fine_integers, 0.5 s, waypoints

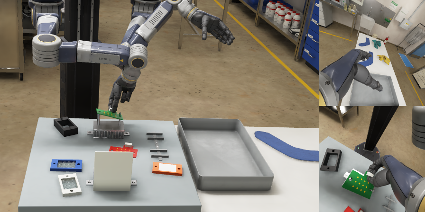R 406 -55 84, 19 -32 -93, -92 27 -29, 9, tips 15 35 124, 24 59 125, 6 59 125, -10 41 57, -21 41 53. L 451 335 345, 85 -12 -51, -11 -99 5, 96, tips 15 12 123, 21 -106 124, 4 -106 125, -13 -107 122, -28 -104 102. Base. Camera 1785 -678 815, -78 46 -42, 47 88 10
40637,-5525,8432,17847,-24831,5876,918,1496,3498,12414,2380,5908,12549,587,5925,12541,-1008,4070,5729,-2149,4056,5267,45101,33469,34479,26388,-1037,15055,9600,1501,1199,12308,2112,-10566,12424,394,-10619,12530,-1257,-10690,12154,-2814,-10438,10222,0,0,0

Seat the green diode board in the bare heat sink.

40877,-5596,9570,17681,-25343,3099,0,1534,4462,12113,2286,5348,12371,553,5277,12274,-994,4245,5614,-2136,4136,5094,45106,33471,34474,26397,-1040,15051,9600,1501,1195,12310,2112,-10562,12425,394,-10616,12531,-1257,-10692,12153,-2814,-10436,10223,-22,7,1
